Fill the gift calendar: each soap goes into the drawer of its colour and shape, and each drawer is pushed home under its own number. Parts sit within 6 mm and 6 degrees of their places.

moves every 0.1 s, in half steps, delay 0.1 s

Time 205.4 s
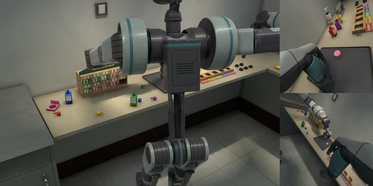C529 R652641632500600500415500552045t521513653i521602655m509554593e710575516 L554706693497600499479499402030t521477653i522407655m509446593e446648615

L581500543501488494500e587510526
L553502529503494496500e558504516
L525500515
L509500506
hold
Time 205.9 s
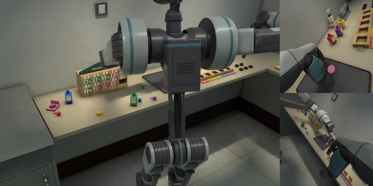C529 R652641632500600500415500552045t521513653i521602655m509554593e710575516 L567706699500600500485500401030t521477653i522407655m509446593e460649619

hold
hold
L506520501500502500500
L512538502500504500500t500499500i500502500
L510546502t500495500i500506500
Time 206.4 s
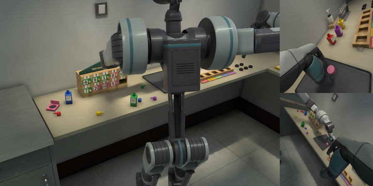C529 R652641632500600500415500552045t521513653i521602655m509554593e710575516 L568709700500600500484500401030t521477653i522407655m509446593e461649619

L504538503t501492500i501509500
L500524500t500489500i500506500
Lt500495500i501506500
Lt500501500i500502500
L500500500t501497499i502509498m500500498
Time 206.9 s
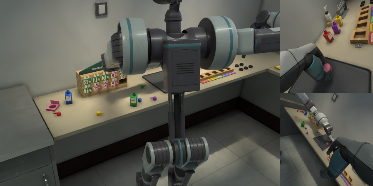C529 R652641632500600500415500552045t521513653i521602655m509554593e710575516 L569715700500600500483500401019t521470653i522414655m509446593e463653617

Lt501488497i502514496m500501496
Lt502483496i503517495
Li502515496m500500496
Lt502482496i502516496m500500496
L500496500m500500496
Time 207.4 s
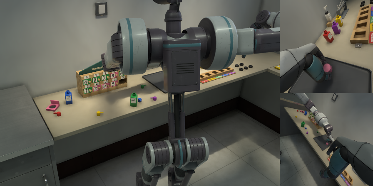C529 R652641632500600500415500552045t521513653i521602655m509554593e710575516 L569715700500600500483500401018t522470653i523417654m509446588e463653617

L498484500m500500496
L495468497e488482508
L483456484m500500496e472478507
L468452465e454482497
L446464444500496500500m500500496e433496480
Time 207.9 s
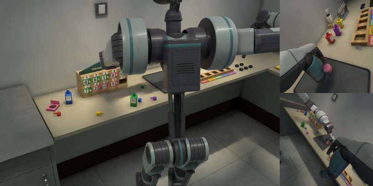C529 R652641633500600500415500552045t521513653i521602655m509554593e710575516 L567708698500600500483500401018t522470653i523417654m509446583e460650618

L427476428500492500500e417502467
L414492413498486502500e409512455
L407496405498482502500m500498499e410514449
L405502405498478502500e412516443
L402502409498476502500e416512440
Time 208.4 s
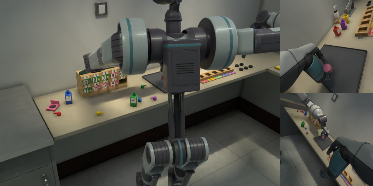C529 R652641632500600500415500552045t521513653i521602655m509554593e710575516 L546704677500600501494501400018t522470653i523417654m509445579e439652609

L400502410498474502500e419510436
L395502415498474502500e418506432
L392504419498474502500e419502428
L389502424498474502500e420494424
L389502426498474502500e420490420
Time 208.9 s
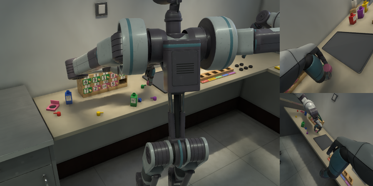C529 R652641632500600500415500552045t521513653i521602655m509554593e710575516 L520704655501600501517501401019t522470653i523417654m509444579e417654591

L386502430498474502500e423486417
L387502432498474502500e424480413
L387502436498474502500e426472411
L386502440498474502500e431466410
L383504443498472502500e433460407
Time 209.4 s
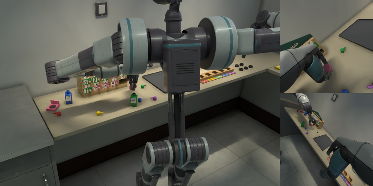C529 R652641632500600500415500552045t521513653i521602655m509554593e710575516 L491704637501600501539501408019t522470653i523417654m509444579e396649568

L381500451500474502500e438452406
L380500457500474502500e440446404
L375502460498474500500e446438403
L371500461498474500500e451428402
L368500455498474502500e455420401
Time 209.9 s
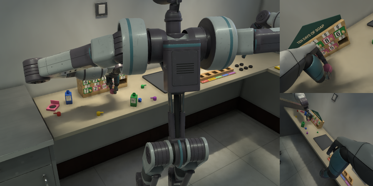C529 R652641632500600500415500552045t521513653i521602655m509554593e710575516 L459704625501600500560500420019t522470653i523417654m509444579e380636543

L366500448500474502500
L366500438500474502500
L370500428500474500500
L376500417500474500500
L380498410500474502500
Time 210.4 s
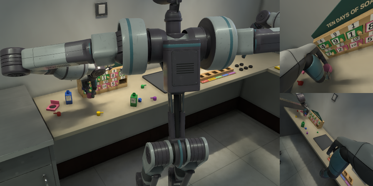C529 R652641632500600500415500552045t521513653i521602655m509554593e710575516 L424704609500600500577500436019t522470653i523417654m509444579e371613515

L391498406500476502500
L400498410500476500500
L406500430500476500500
L407500456500478502500e511452457
L407500493498484502500
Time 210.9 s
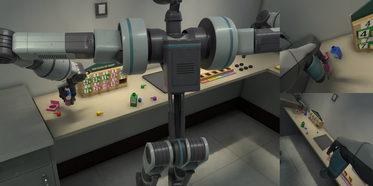C529 R652641632500600500415500552045t521513653i521602655m509554593e710575516 L397704587500600501589500454019t522470653i523417654m509444579e372587493

L405500523498486500500
L410504541500490500500
L419508545
L447510532
L474512515
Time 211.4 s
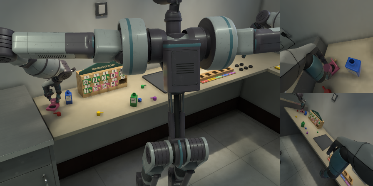C529 R652641633500600500415500552045t521513653i521602655m509554593e710575516 L374705594500600500593500462019t522470653i523417654m509444579e372586491

L493508505
hold
hold
hold
hold
L500512500
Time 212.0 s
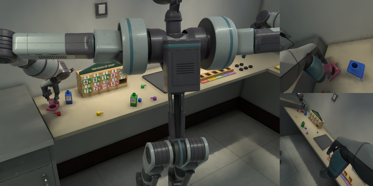C529 R652641632500600500415500552045t521513653i521602655m509554593e710575516 L372707595500600500593500462019t522470653i523417654m509444579e372587493

L500524502498500500500
L500530502
L500526502t502487497i502512497
L500522500t501496499i501504499
L500518500t500501500i500499500
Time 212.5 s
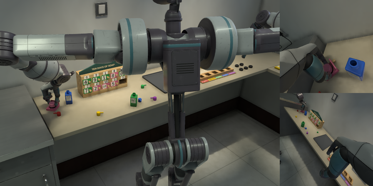C529 R652641633500600500415500552045t521513653i521602655m509554593e710575516 L372713595500600499593500462019t522470653i523416654m509444579e371591495

hold
Lt500501500
Li500499500
L500500498t500503500i500497500
Lt500505500i499494500m500501504
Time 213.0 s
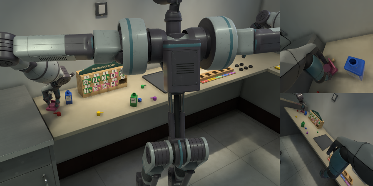C529 R652641632500600500415500552045t521513653i521602655m509554593e710575516 L372714595500600499593500462022t522472653i523414655m509444579e371592496

Lt500504500m500500507
Lt500502500m500500507
L502492500m500500508
L504476501m500501506
L517458506500502500500m500501506
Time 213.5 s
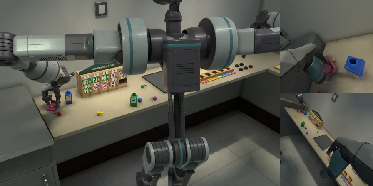C529 R652641632500600500415500552045t521513653i521602655m509554593e710575516 L373712595500600499593500462029t521476653i522409655m509445589e371591495

L538444514500508500500m500500503
L565436523500522500500
L587430532500540500500
L603430537500554498500
L607430538500558498500
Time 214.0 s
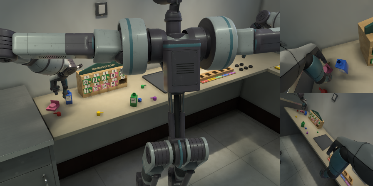C529 R652641632500600500415500552045t521513653i521602655m509554593e710575516 L388697601499600499583500444029t521476653i522409655m509445592e372587493

L607430538500558498500e502496490
L607428538500560498500
L608428540500560498500
L608430539500560498500
L605432538501556496500
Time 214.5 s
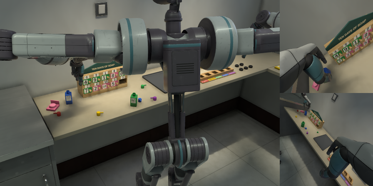C529 R652641632500600500415500552045t521513653i521602655m509554593e710575516 L416679611499600499543500410029t521476653i522409655m509445592e372586492

L601434537501550496500
L583444531500536498500
L561460523500520498500
L534478513
hold
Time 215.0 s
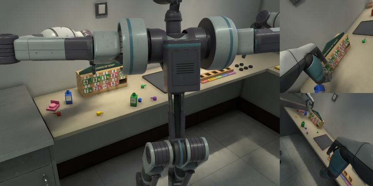C529 R652641633500600500415500552045t521513653i521602655m509554593e710575516 L437665618499600500512500401029t521476653i522409655m509445592e370592500

hold
L500500500
hold
L498494502t500503500i500496500
L496484501t500507500i500492500
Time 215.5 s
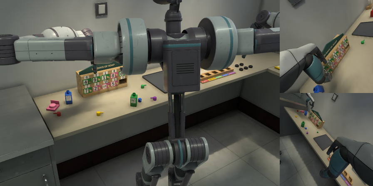C529 R652641632500600500415500552045t521513653i521602655m509554593e710575516 L438664618500600500512500401029t521476653i522409655m509445592e370594501

L480476496500496500500t500510500i500490500
L459478490500492500500
L428484481500482500500
L403490476500470500500
L385494472500458500500e518448434
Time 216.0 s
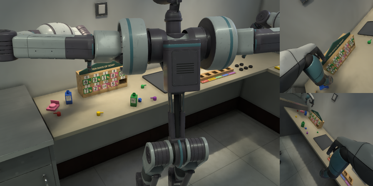C529 R652641632500600500415500552045t521513653i521602655m509554593e710575516 L427659616500600500521500402044t522486653i522398655m509445592e371587495

L379496471500454500500e520458443
L377500471500452500500e518464451
L382502470500452502500e516470462
L393504474500456502500e511480474
L411512478500462502500
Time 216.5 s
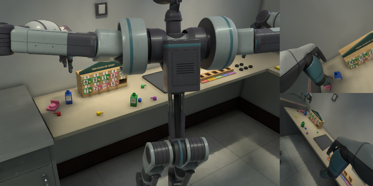C529 R652641632500600500415500552045t521513653i521602655m509554593e710575516 L396659608501600500559500419044t522486653i522398655m509445592e376575480

L426520483500468502500
L438532485500472502500
L447542489500472502500
L457552491500472502500
L469562494500472502500
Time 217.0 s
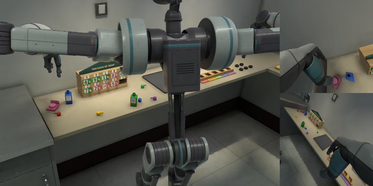C529 R652641632500600500415500552045t521513653i521602655m509554593e710575516 L378666604501600500579500439044t522486653i522398655m509445592e377574479

L479572494500470502500
L488586498500466502500
L496602499498460502500
L500614500498460502500
L502616502500466502500
